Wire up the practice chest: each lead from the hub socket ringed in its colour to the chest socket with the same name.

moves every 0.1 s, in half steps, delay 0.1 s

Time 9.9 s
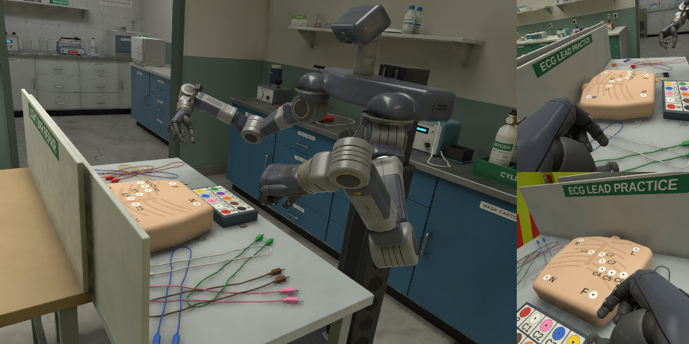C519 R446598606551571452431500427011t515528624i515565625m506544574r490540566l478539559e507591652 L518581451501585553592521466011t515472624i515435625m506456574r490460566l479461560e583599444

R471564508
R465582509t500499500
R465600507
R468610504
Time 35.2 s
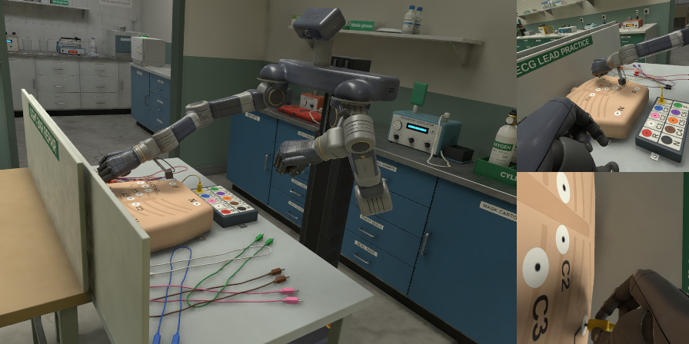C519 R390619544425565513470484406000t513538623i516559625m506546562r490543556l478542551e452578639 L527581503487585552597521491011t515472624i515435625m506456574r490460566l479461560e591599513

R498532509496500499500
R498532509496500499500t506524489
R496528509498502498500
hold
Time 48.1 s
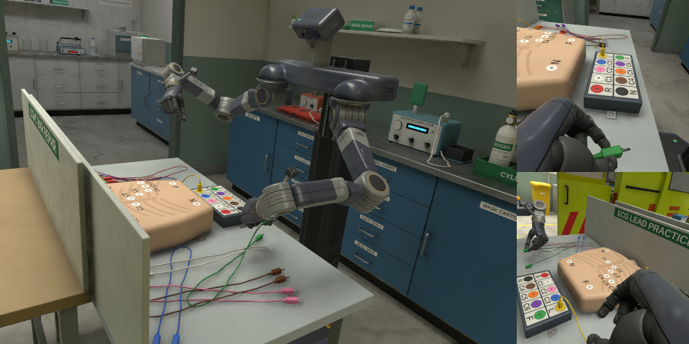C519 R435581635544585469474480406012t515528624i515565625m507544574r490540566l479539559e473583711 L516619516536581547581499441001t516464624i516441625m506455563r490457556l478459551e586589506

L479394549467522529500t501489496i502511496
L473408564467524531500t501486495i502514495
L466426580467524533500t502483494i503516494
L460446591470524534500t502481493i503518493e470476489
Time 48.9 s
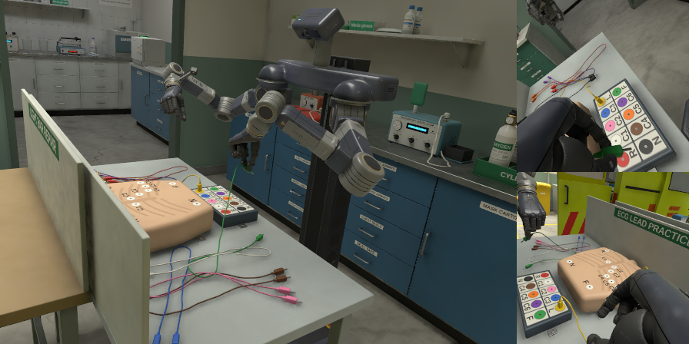C519 R435581635544585469474480406012t515528624i515565625m507544574r490540566l479539559e473583711 L499594547502600500558499418000t516463624i518441625m506455563r490457556l478459551e576579501

L449500609482518532500i502524489e425496510
L451504609482520534500e425494514
L455510606483522538500e428498520
L457518598481524542500
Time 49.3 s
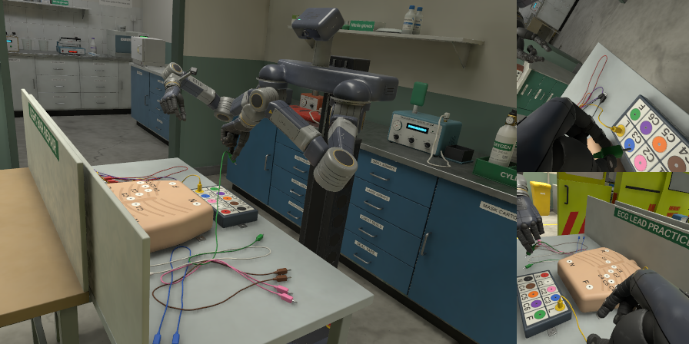C519 R435581635544585469474480406012t515528624i515565625m507544574r490540566l479539559e473583711 L487594571477596487545499411000t516463624i517442625m506455563r490457556l478459551e559578504

L462526589481526548500
L469546575483526552500
L478576555487526549500
L489594537491520536500e545578522
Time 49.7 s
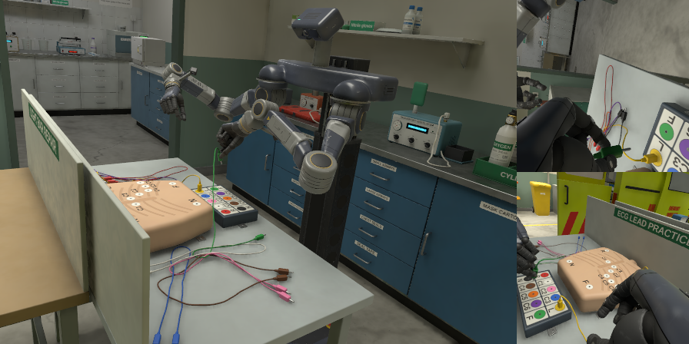C519 R435581636544585469474479406012t515528624i515565625m507544574r490540566l479539559e473583711 L477605591438577484525500403000t516463624i516442625m506455563r490457556l478459551e551588511

L496596521495510519500t504478491i504523490
L498584509
L500566502t503481493i504520492
L502542500t501483494i503517493
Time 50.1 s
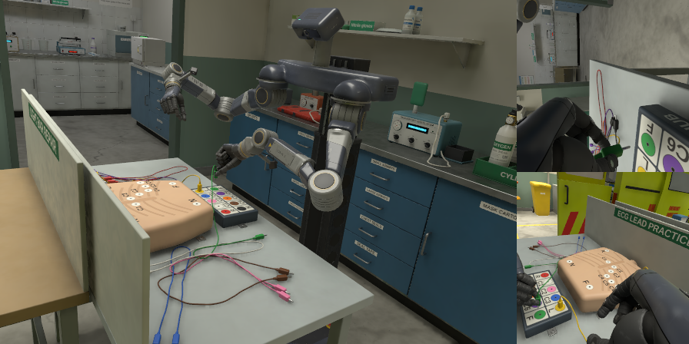C519 R435581635544585469474479406012t515528624i515565625m507544574r490540566l479539559e473583711 L475621594431571485521500402000t518463624i516442625m506455563r490457556l478459551e558597514

Lt499491497i501510496
hold
hold
L502500500
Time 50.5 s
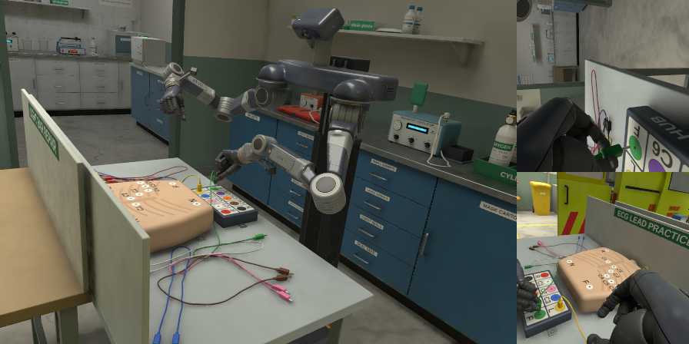C519 R435581636544585469474479406012t515528624i515565625m507544574r490540566l479539559e473583711 L475624594431571485521500402001t517464624i516441625m506455563r490457556l478459551e560600515

L502502500496500503500
L502504500489500508500
L504506501489500508500
L504508501
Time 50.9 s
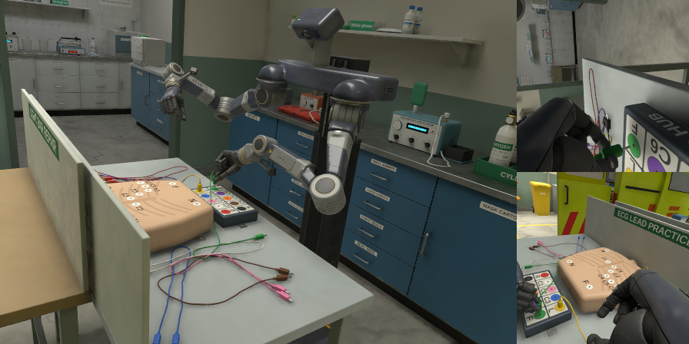C519 R435581636544585469474479406012t515528624i515565625m507544574r490540566l479539559e473583711 L475625594429568482521496402001t517464624i516441625m506455563r490457556l478459551e560601516

L502508500498500502500
L502510500
L502508500
hold
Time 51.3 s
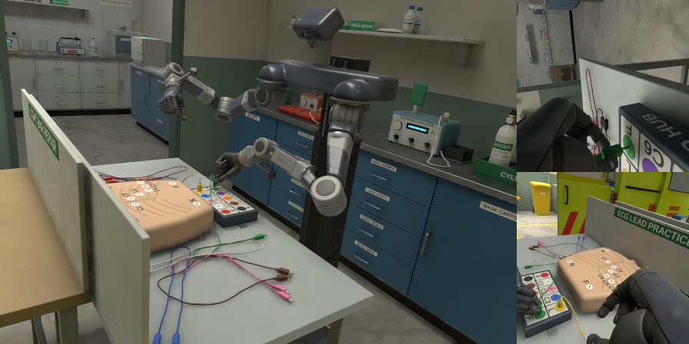C519 R435581636544585469474479406012t515528624i515565625m507544574r490540566l479539559e473583711 L475627594428566481521495402001t517464624i516441625m506455563r490457556l478459551e561602517

hold
L504506497504500501500t501486495i503514495
L503512495511500502500t501482493i503518493
L503514495513500502500t502480492i504521491
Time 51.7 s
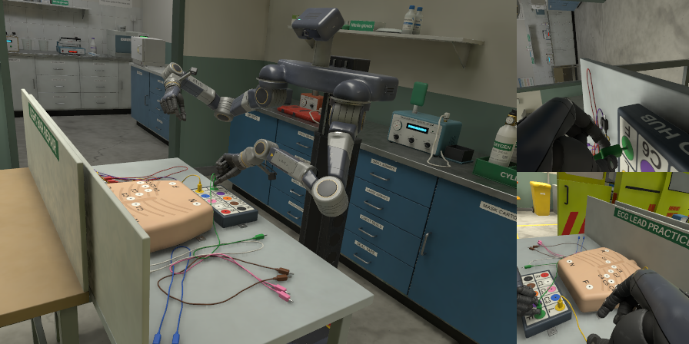C519 R435581636544585469474479406012t515528624i515565625m507544574r490540566l479539559e473583711 L475628594427566484521499402000t516464624i516441625m506455563r490457556l478459551e564603517

L503516493513500502500t503478491i504523490
L503516493511500502500t503476489i502526487
L502516491511498502500t507476490i499526487
L500516492511498502500i503526488
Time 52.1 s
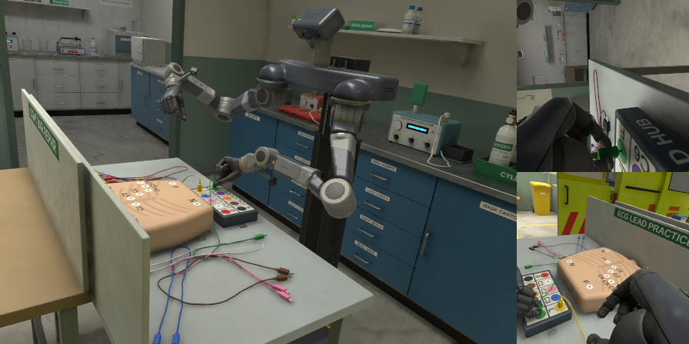C519 R435581636544585469474479406012t515528624i515565625m507544574r490540566l479539559e473583711 L476630594426566490521508402000t511463623i516442625m506455563r490457556l478459551e569604516

L500518492510500500500t511475490i504525489
L499522492508500500500
L498520490506498501500
Lt508477489i504527487
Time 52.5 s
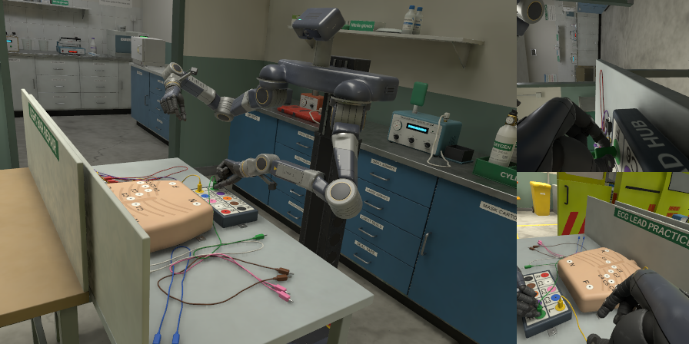C519 R435581636544585469474479406012t515528624i515565625m507544574r490540566l479539559e473583711 L476632593424565495520516403000t514462623i517440625m506455563r490457556l478459551e573603515

hold
L499512494500500498500
Lt509478490i504527487
hold
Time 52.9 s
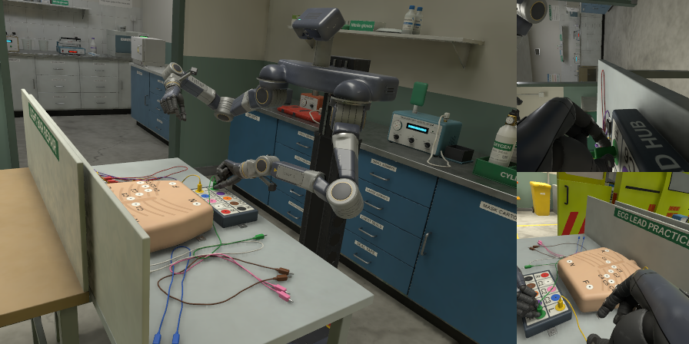C519 R435581636544585469474479406012t515528624i515565625m507544574r490540566l479539559e473583711 L476632593424565496520517403000t514462623i516441625m506455563r490457556l478459551e573602515

L501510494t507483494i503520492
L501506496t502494498i501507498
L502502498t500501500i500499500
L502500498t500502500i499498500
L500496498t501503500i500498500
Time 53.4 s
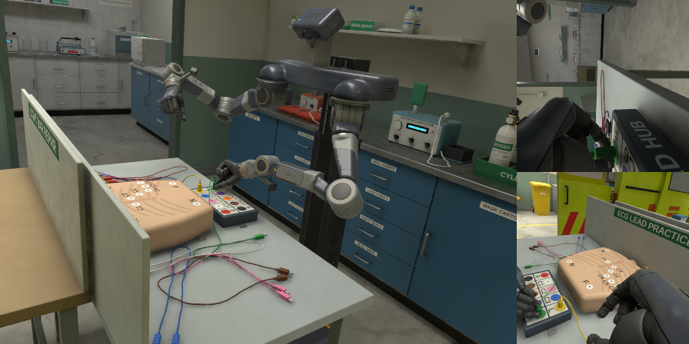C519 R435581636544585469474479406012t515528624i515565625m507544574r490540566l479539559e473583711 L476632593425566495520516403001t513463623i517439626m506455563r490457556l478459551e572603515

Lt500504500i500497500
Lt500503500
L504498501
Lt501503501i499500500m500501505r500502504l500500503
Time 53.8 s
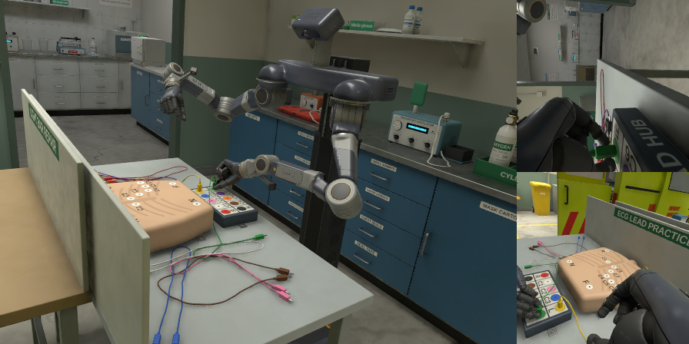C519 R435581635544585469474479406012t515528624i515565625m507544574r490540566l479539559e473583711 L476632593425566495521516403007t513467623i516435626m506455563r490457556l478459551e572603515

Lt501504501m500501506r500501504l500501503
Lm500500506r500502507l501502506
L504496499t501504501i500499500m500500503r500500504l500501503
L513482495m500500502r500500503l500500503
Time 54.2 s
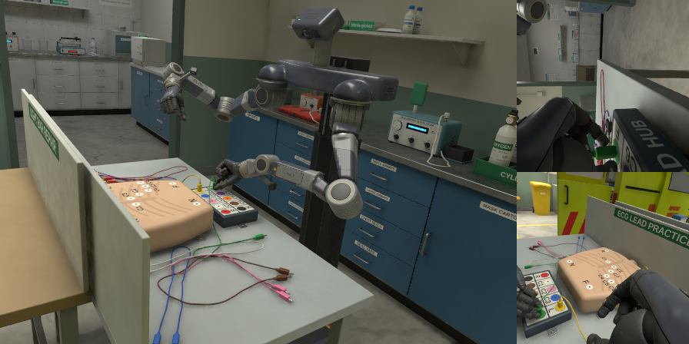C519 R435581636544585469474479406012t515528624i515565625m507544574r490540566l479539559e473583711 L476632593425566495521516403010t514470624i516435626m506456568r490459561l478460555e572603515

L524466489501498496500i499499500m500500502r500500502l500500502
L532458474502496479500m500500502r500500502
L535458457505492462500m500500502
L536464440511490449500m500500502r500501501l501500501
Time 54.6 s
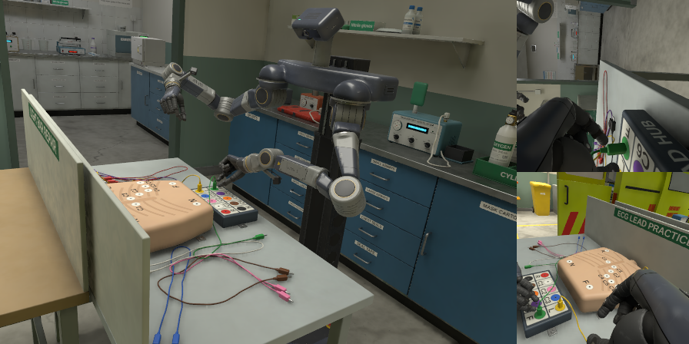C519 R435581636544585469474479406012t515528624i515565625m507544574r490540566l479539559e473583711 L481625589433574494524514404013t515473625i515433626m507456571r490459565l478460558e572592508

L535472424514488442500m500500502r500501501e499394451
L532480413516486442500m500500502e517422470
L529488407518486444500l500501501
L528494401518486446500
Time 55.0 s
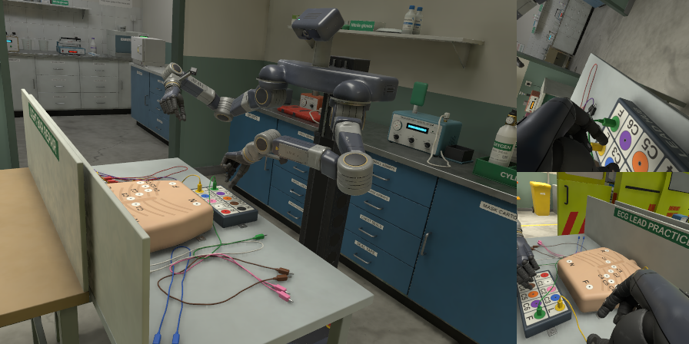C519 R435581635544585469474479406012t515528624i515565625m507544574r490540566l479539559e473583711 L489621574464593497537511408013t515473625i515433626m507456573r490460566l479460559e573577501

L527500397521486447500
L525506396521484451500e510490498
L525512394523484451500e502490498
L527516395525484450500e487494498
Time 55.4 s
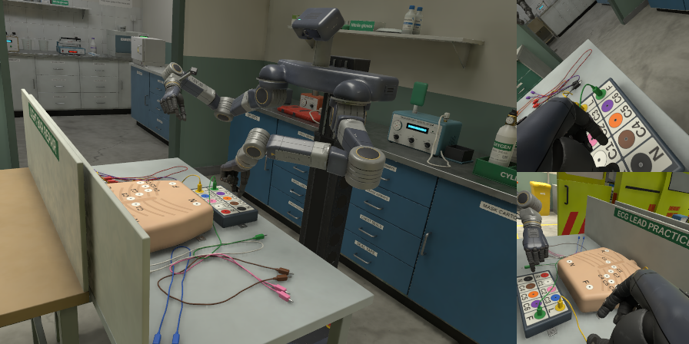C519 R435581635544585469474479406012t515528624i515565625m507544574r490540566l479539559e473583711 L496621550507599512552507415013t515473625i515433626m507456574r490460566l479461560e578572500

L526520401528484452500e476502501
L527528407530482452500e466510504
L529536417530482452500e457518508
L528544434527486458500e456524512
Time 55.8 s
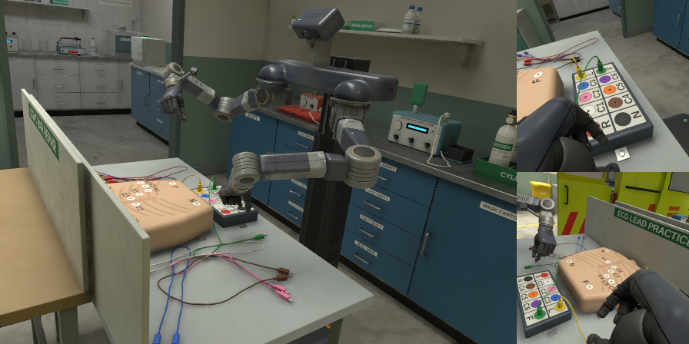C519 R435581635544585469474479406012t515528624i515565625m507544574r490540566l479539559e473583711 L502624532535588533563504422013t515473625i515433626m507456574r490460566l479461560e574573500

L526546452523488469500e462526513
L521544474511492484500
L517538491503498493500
L512522500
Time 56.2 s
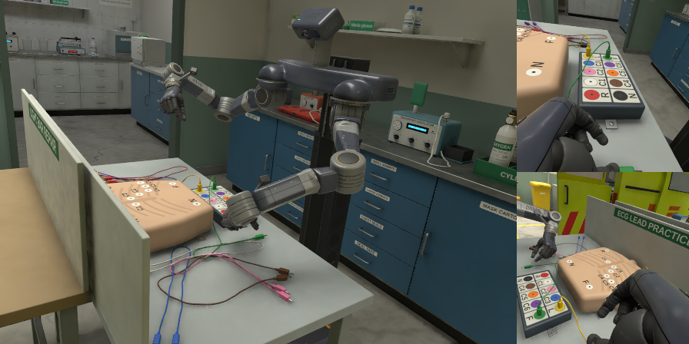C519 R435581635544585469474480406012t515528624i515565625m507544574r490540566l479539559e473583711 L508634521550571550571501429013t515473625i515433626m507456574r490460566l479461560e567580503

hold
hold
hold
L507508505498500502500
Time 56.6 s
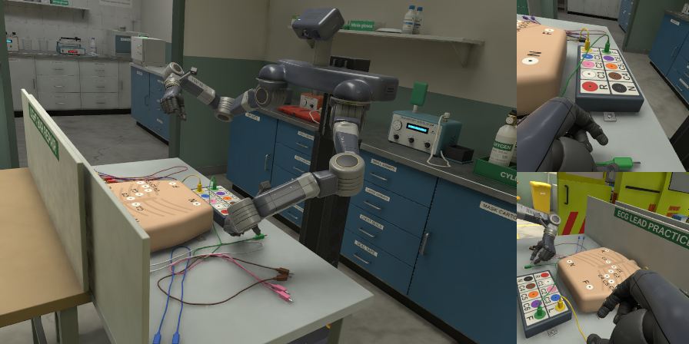C519 R435581635544585469474480406012t515528624i515565625m507544574r490540566l479539559e473583711 L509636521551570550570500429013t515473625i515433626m507456574r490460566l479461560e567580503

L514518510498502502500
L519522513
L518522511
L516520509
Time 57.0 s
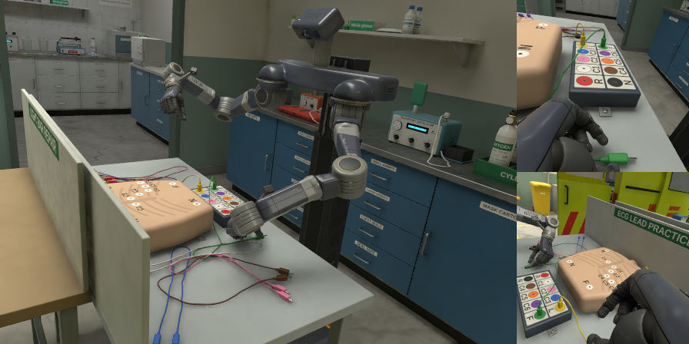C519 R435581635544585469474480406012t515528624i515565625m507544574r490540566l479539559e473583711 L512640523550571549570500428013t515473625i515433626m507456574r490460566l479461560e569582503

L514514508
L509506504
hold
L502502502
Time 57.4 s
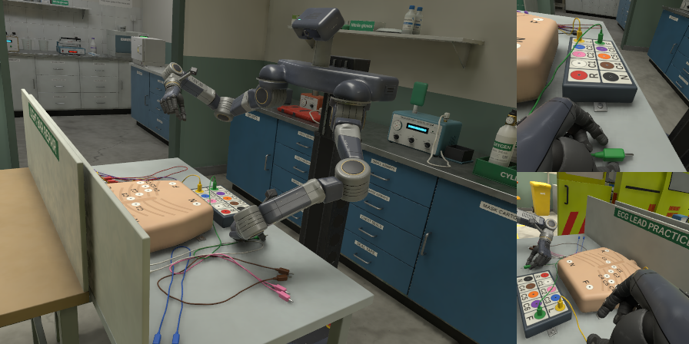C519 R435581635544585469474479406012t515528624i515565625m507544574r490540566l479539559e473583711 L513642524550571549570500428013t516473625i515433626m507456574r490460566l479461560e572584504

Lt500494500i501506500
hold
Lt499494500i500507500
Lt499494500i501507500
Lt499494500i501507500
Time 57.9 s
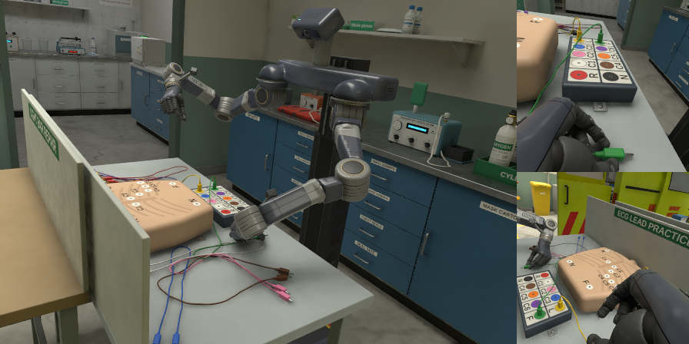C519 R435581635544585469474479406012t515528624i515565625m507544574r490540566l479539559e473583711 L514642524550571549570500428004t516467625i516440626m507456574r490460566l479461560e572584504

Lt499497499i501504499
Lt500486495i502515495m500500499r500500499l500499499
Lt501476491i504524490m500500497r500500497l501500497
Lt501470488i505529487l501500497
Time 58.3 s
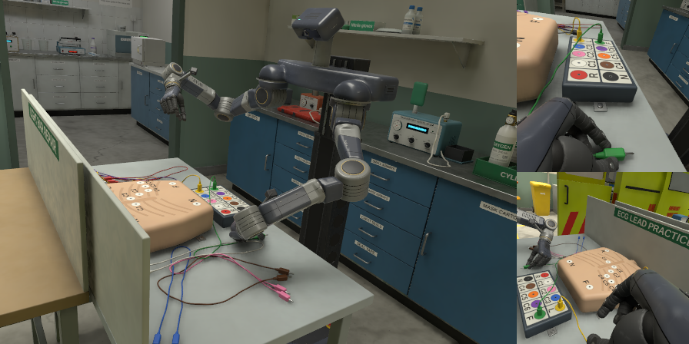C519 R435581635544585469474479406012t515528624i515565625m507544574r490540566l479539559e473583711 L514642524550571549570500428001t516465625i516443626m507456573r490460565l479461559e572584504

Lt502471488m500500497r500500497l501499497
Lm500500497r500500497l501500497
Lm500500497r500500497l500500498
Lm500500497r500500497l500500498
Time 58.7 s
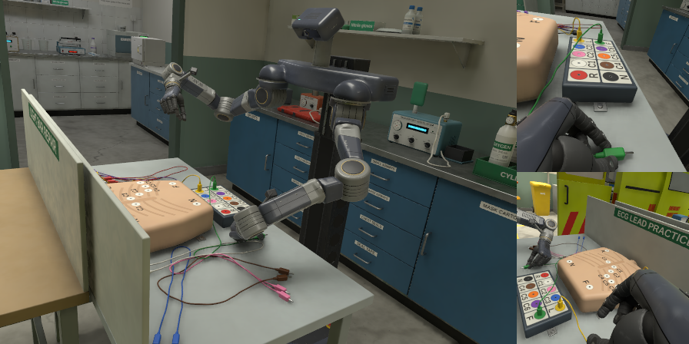C519 R435581635544585469474479406012t515528624i515565625m507544574r490540566l479539559e473583711 L513642524550571549570500428000t516465625i516443626m507456569r490460561l479461555e572584504

hold
Lm500500497r500499497l500499498
L498490498e495488497
L493468495m500500497l500499498
L485440495496498503500t501478492i504522491r499499499
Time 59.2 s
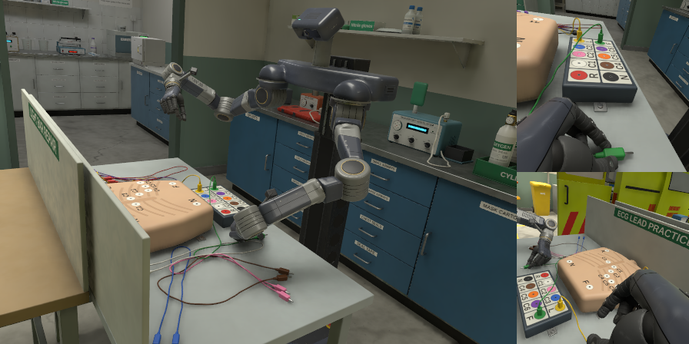C519 R435581635544585469474480406012t515528624i515565625m507544574r490540566l479539559e473583711 L513641524550571549570500428000t516465625i516443626m507456565r490459557l479460552e571582503

L479416496493496507500t500485496i502515495m500499498l500499499
L476396501488490512500r500499499l500499499e525446481
L475384507481484518500r500498499e545434481
L474380513474480523500t501485495e552436486
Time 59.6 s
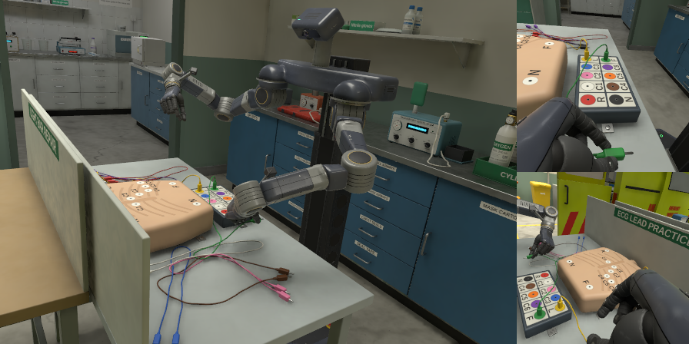C519 R435581635544585469474480406012t515528624i515565625m507544574r490540566l479539559e473583711 L507622523543578546574500432002t516465625i516443627m507455563r490458556l478458551e578570499

L475380521470478524500t501482493i503518493e547436491
L469388530468478524500t502479492i504521492e538426495
L461398540464476525500t502477491i504523490
L448412550462474523500t502475490i503525489
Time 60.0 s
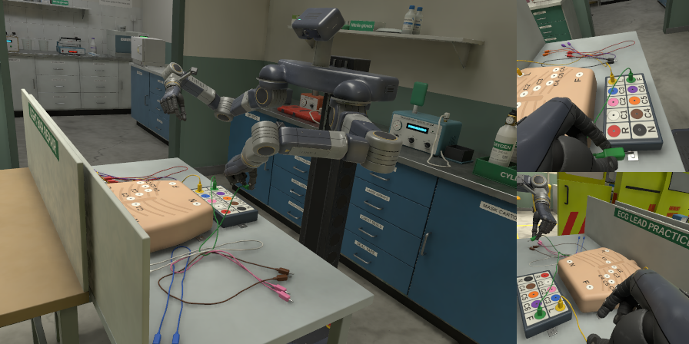C519 R435581635544585469474480406012t515528624i515565625m507544574r490540566l479539559e473583711 L500597528520593530584499445001t516465625i520443627m507455563r490457556l478458551e587554498

L434432561461474522500t504473489i501528487
L422452570461476520500t505472488i502529486e437452502
L414468573463476517500i504528486e403478504
L408482574463476517500e377480515
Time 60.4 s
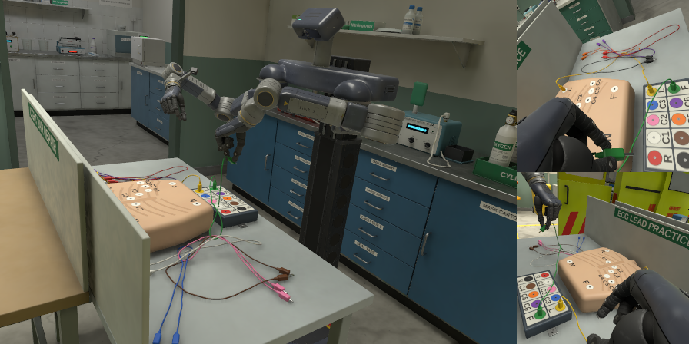C519 R435581635544585469474479406012t515528624i515565625m507544574r490540566l479539559e473583711 L486585538504600506592499460001t515465625i516443626m507455563r490457556l478458551e580543499

L405492577464478515500e360464535
L405502577463478511500
L406508575459476510500
L408514572453472509500e343468609
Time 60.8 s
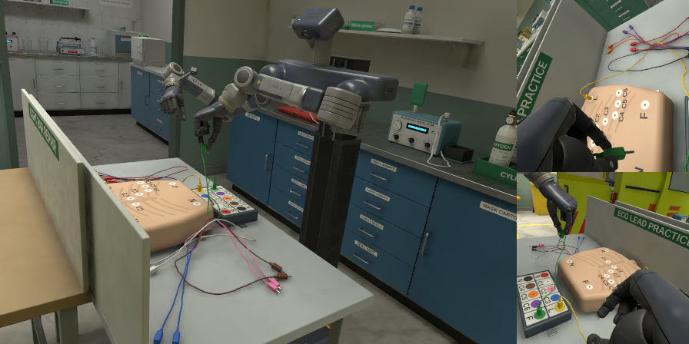C519 R435581635544585470474480406012t515528624i515565625m507544574r490540566l479539559e473583711 L462583556495597474598500478001t516465625i517443626m507455563r490457556l478458551e543532511

L415524569447470508500e344498633
L428546558446468504500
L445576545447470502500
L464594527460478502500
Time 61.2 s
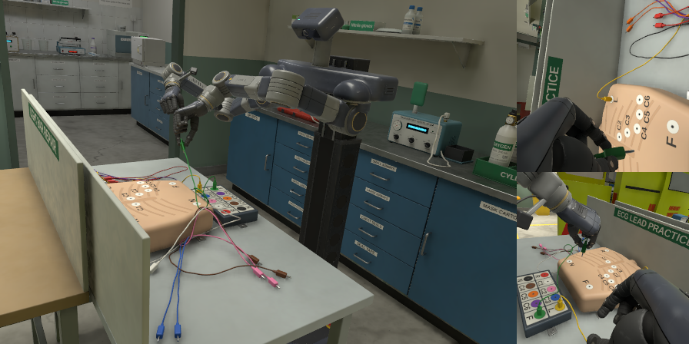C519 R435581636544585469474480406012t515528624i515565625m507544574r490540566l479539559e473583711 L444590569500580440600500500001t516465625i517443626m507455563r490457556l478458551e514535541

L482598514478488500500e456560571
L496588501e478550535
L502566498e489536516
L504542497t503474490i504524490
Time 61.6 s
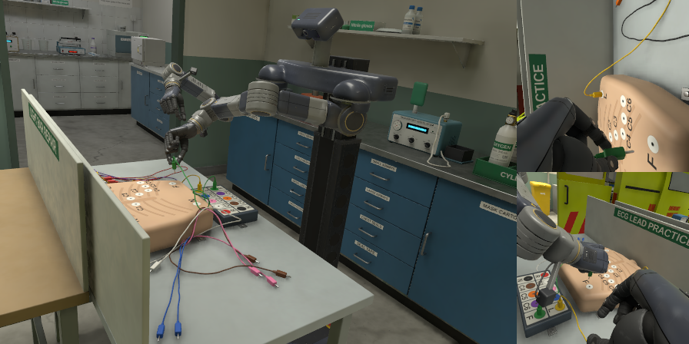C519 R435581635544585469474480406012t515528624i515565625m507544574r490540566l479539559e473583711 L440609572505570429600500508001t516465625i517443626m507455563r490457556l478458551e508546551

Lt502482494i502517494
Lt502485495i502514495
hold
hold
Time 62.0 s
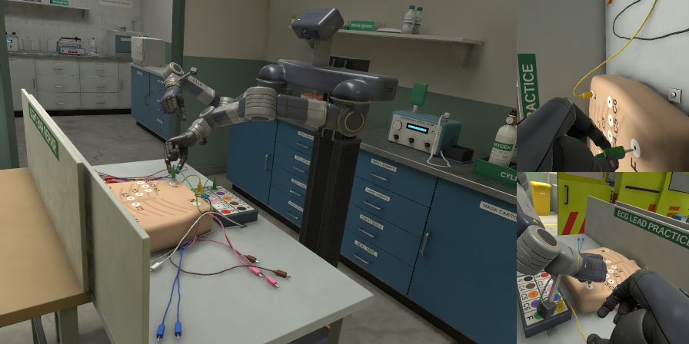C519 R435581636544585469474479406012t515528624i515565625m507544574r490540566l479539559e473583711 L440613572505570429600500507001t517465625i516442627m507455563r490457556l478458551e508547551

L502500498t500485495
L502500498498500500500
L502502498493500503500
L502502498489500506500
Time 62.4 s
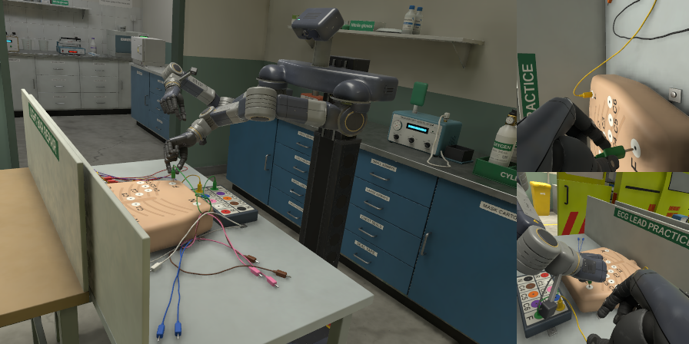C519 R435581636544585469474479406012t515528624i515565625m507544574r490540566l479539559e473583711 L440613572505570429600500507001t518465625i516442626m507455563r490457556l478458551e508547551

L502502498491500506500
hold
L504502499
L504506499
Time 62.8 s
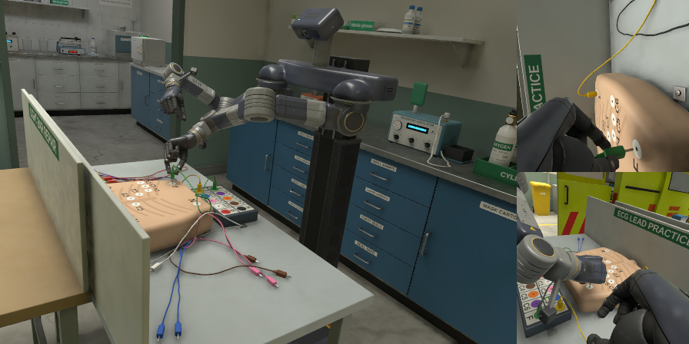C519 R435581636544585469474479406012t515528624i515565625m507544574r490540566l479539559e473583711 L439613571503566425600504507001t518465625i516442626m507455563r490457556l478458551e507548553

L502510500
L502510500
Lt499485495i503516494
hold
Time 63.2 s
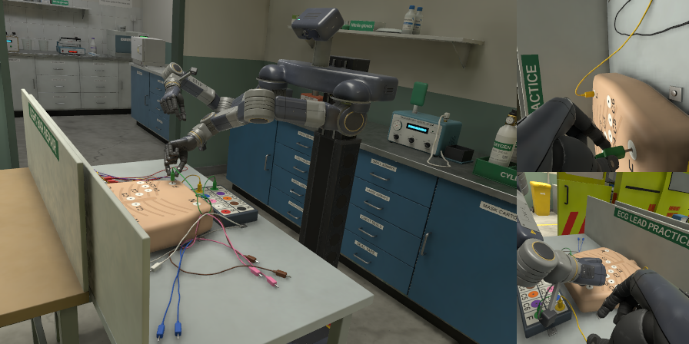C519 R435581636544585469474479406012t515528624i515565625m507544574r490540566l479539559e473583711 L440615571503566425600504507001t517465625i516442626m507455563r490457556l478458551e507549553

Lt500483494i503518493
Lt500484495i503517494
L504502499t501479493i504521492
L504506499501500504500t501476490i505525489
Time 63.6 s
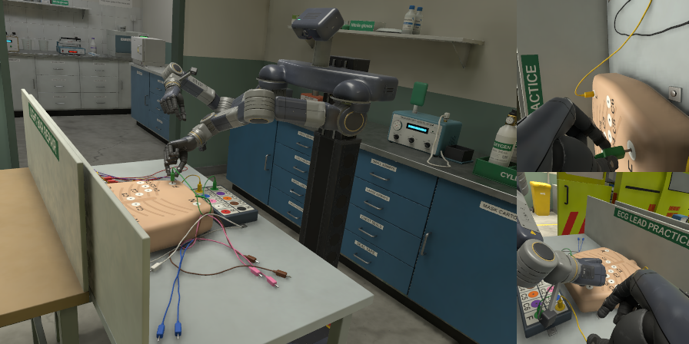C519 R435581636544585469474479406012t515528624i515565625m507544574r490540566l479539559e473583711 L439615571503566425600504507001t517465625i517442627m507455563r490457556l478458551e507550553

L506512501499500506500t502474489i503528487
L508512500499500506500t504472488i502531485
L508514500500500508500t507470487i506532484
L507514497500500508500
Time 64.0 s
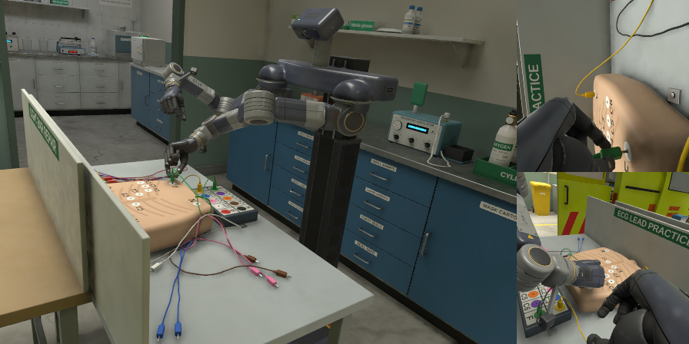C519 R435581636544585469474479406012t515528624i515565625m507544574r490540566l479539559e473583711 L440617572499566425599509507000t513464625i516442626m507455563r490457556l478458551e507551553

L507514497500500508500i506531485
L507516497500500508500t508471487
L508518499499500506500
L507518497501500504500
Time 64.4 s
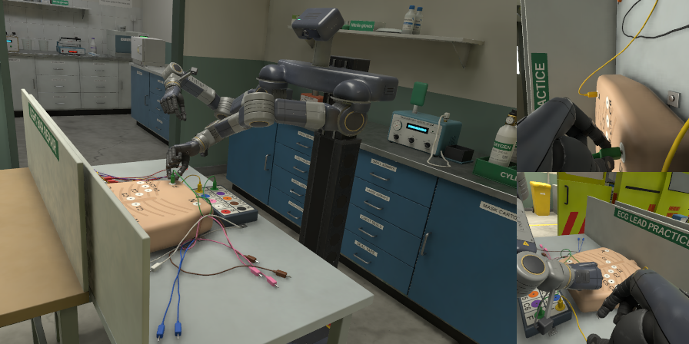C519 R435581636544585469474479406012t515528624i515565625m507544574r490540566l479539559e473583711 L440619572495565424599515507000t512463624i516442627m507455563r490457556l478458551e507552553

L507518497501500504500t510471487
hold
hold
Lt512472488
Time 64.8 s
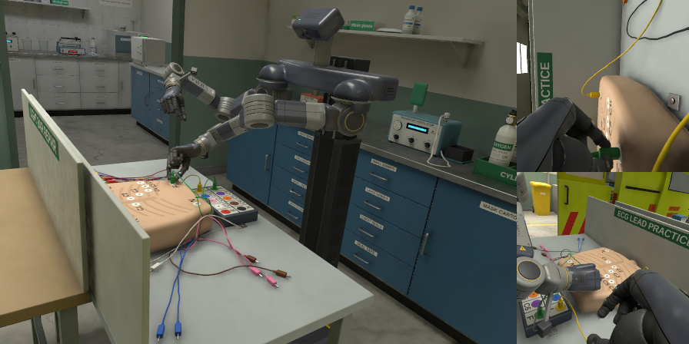C519 R435581636544585469474479406012t515528624i515565625m507544574r490540566l479539559e473583711 L440619572492564424598520507000t511462624i516441627m507455563r490457556l478458551e507553553

hold
Lt510479492i505525490
L504508497t503493498i501509498
L502502498t500501500i500499500e499496504
L502500498t500502500i500499500e499494504
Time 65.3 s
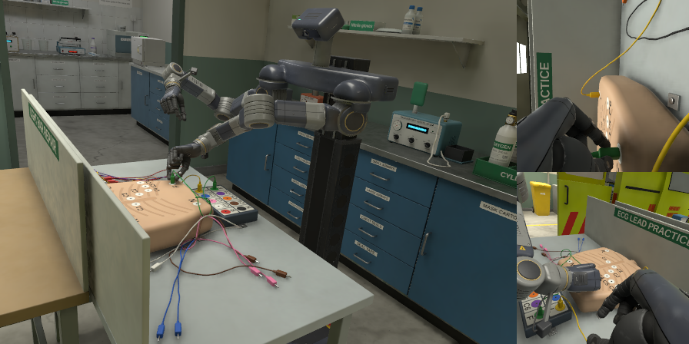C519 R435581636544585469474479406012t515528624i515565625m507544574r490540566l479539559e473583711 L440619572493565424598519507000t510463624i515440627m507455563r490457556l478458551e507553553

L502498498t501503500i500497499
L504496497t501503500i500496500
Lt503508500i500493499m500501505r500502504l500502504
Lt503506500i499496499m500501504r500501504l500501503
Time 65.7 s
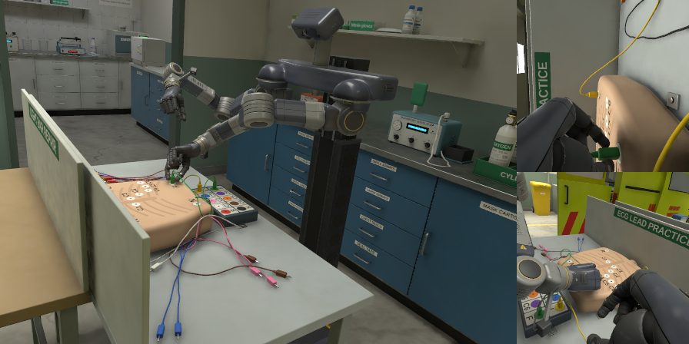C519 R435581635544585469474479406012t515528624i515565625m507544574r490540566l479539559e473583711 L440619572493565424598518507008t512468624i515436627m507456564r490458557l478459552e507552553

L502496500t503504500m500501507r500502507l501502506
Li500501499m499500504r500500504l501500503
Lt501500500i500501500m499499504r500500503l500500503
L502496502t500504500i500497500m500500502r500500502l500500502
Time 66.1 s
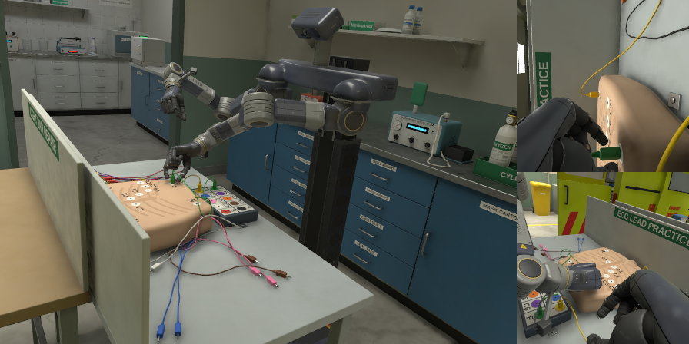C519 R435581636544585469474479406012t515528624i515565625m507544574r490540566l479539559e473583711 L440619572493565424598518507012t515472624i515434625m506456570r490459563l478460557e507552553

L504480509m500500502r500500502
L506460519502498502500t500503500m500500502
L508440519510490500500m500500502r500501501l501500501
L507430507520478500500t501500500m500500502r500501501e505466495
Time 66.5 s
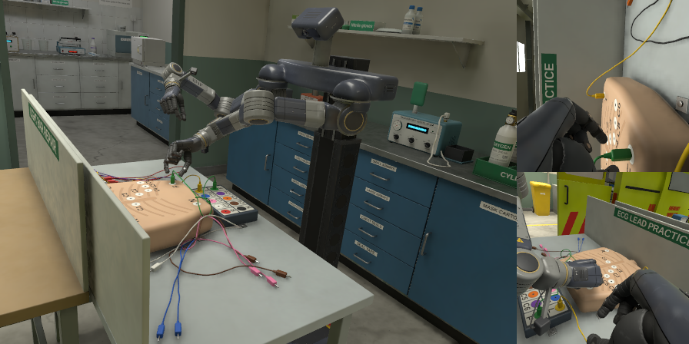C519 R435581636544585469474479406012t515528624i515565625m507544574r490540566l479539559e473583711 L441611575495568426598518511017t514475624i515431626m506456573r490459565l478461559e507549554

L508434478535464502500e510468478
L509446449546452506500e518480454
L512460422547448512500e526492434
L516474410544450516500e535496424
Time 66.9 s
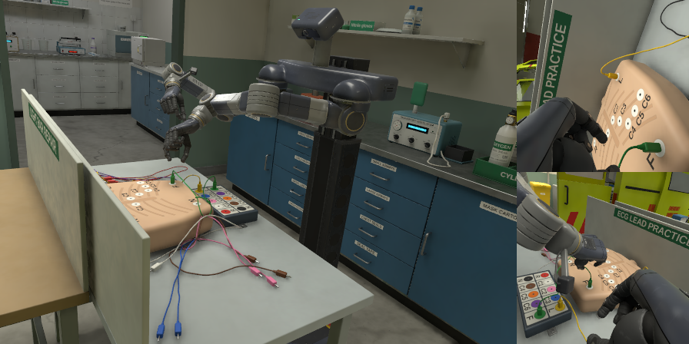C519 R435581636544585469474479406012t515528624i515565625m507544574r490540566l479539559e473583711 L443600566512587452588513546017t515475624i515431626m506456574r490460566l479460559e511544544

L518482401540454519500e542502419
L519486397534458520500e548506420
L522492392531460523500e556508420
L524494392527460523500e561512425
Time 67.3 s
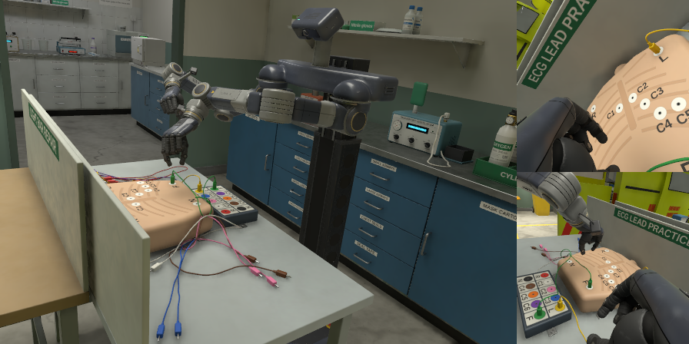C519 R435581635544585469474479406012t515528624i515565625m507544574r490540566l479539559e473583711 L446598548510597479568509572017t515475624i515431626m506456574r490460566l479460559e518544530

L524496390523462524500e563514433
L524500388521464525500e566518439
L524504390519462527500e569522444
L527508393518460529500e564526453
